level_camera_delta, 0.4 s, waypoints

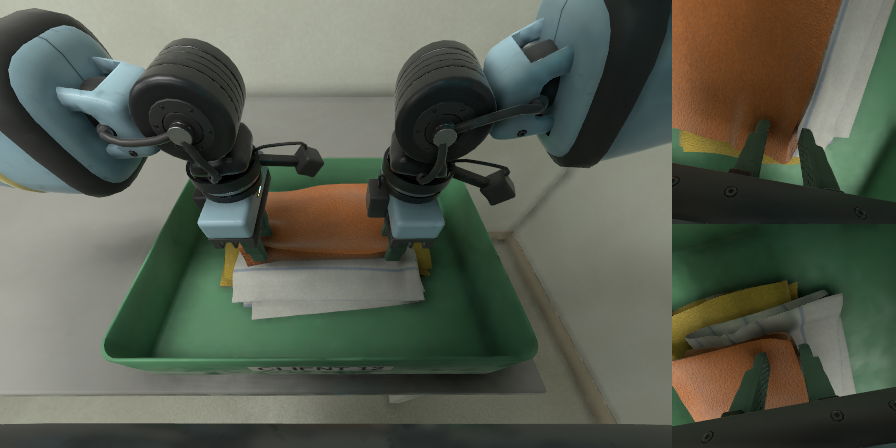R 81 307 210, -1 100 4, 1 4 -100, 32. L -110 305 209, 1 100 4, 1 4 -100, 32. Base. Head 0 52. Camera 373, 0 78 62, 100 0 0

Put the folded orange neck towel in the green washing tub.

R501454493500500500506 L500454493500500500506 B500500500 E500495
